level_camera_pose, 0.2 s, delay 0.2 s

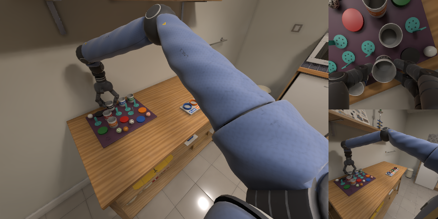R -387 542 710, 0 100 0, -98 0 -20, 44, tips 0 -33 176, 15 32 178, -15 34 178. Base. Head -24 40. Camera 626, 0 64 76, 100 0 0
R403636428500600500402500480044t500500500i500500500m500500500 B500500500 E500500

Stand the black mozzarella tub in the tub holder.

R403626428500600500402500480029t500507499i500497499m500495499
